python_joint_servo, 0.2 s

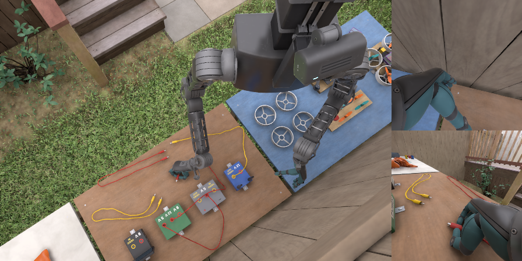R joints -17 13 -8 89 -36 -75 143, 352 -411 -5, 42 -17 -89, -36 -93 0, 2, tips 18 35 104, 18 60 106, 7 44 68, -10 40 60. L joints -9 23 -33 124 -4 -82 116, 396 106 174, 25 -58 -78, -44 -78 44, 96, tips 15 12 123, 21 -106 124, 4 -106 125, -13 -107 122. Torso joints 546. Base. Camera 545 -295 1530, -28 -1 -96, 2 100 -2
right.servo_j([-0.298, 0.227, -0.143, 1.558, -0.633, -1.312, 2.495])
right.gripper.move(0.002)
right.move_thumb(0.018, 0.035, 0.104)
right.move_index(0.018, 0.060, 0.106)
right.move_middle(0.007, 0.044, 0.068)
right.move_ring(-0.010, 0.040, 0.060)
left.servo_j([-0.154, 0.406, -0.573, 2.166, -0.064, -1.438, 2.033])
left.gripper.move(0.096)
left.move_thumb(0.015, 0.012, 0.123)
left.move_index(0.021, -0.106, 0.124)
left.move_middle(0.004, -0.106, 0.125)
left.move_ring(-0.013, -0.107, 0.122)
torso.move(0.546)
base.move(0.000, 0.000, 0.000)

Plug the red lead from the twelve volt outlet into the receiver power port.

right.servo_j([-0.301, 0.230, -0.140, 1.551, -0.630, -1.305, 2.497])
right.gripper.move(0.001)
right.move_thumb(0.017, 0.036, 0.104)
right.move_index(0.018, 0.058, 0.106)
right.move_middle(0.007, 0.045, 0.065)
right.move_ring(-0.010, 0.042, 0.058)
left.servo_j([-0.155, 0.407, -0.573, 2.166, -0.064, -1.438, 2.033])
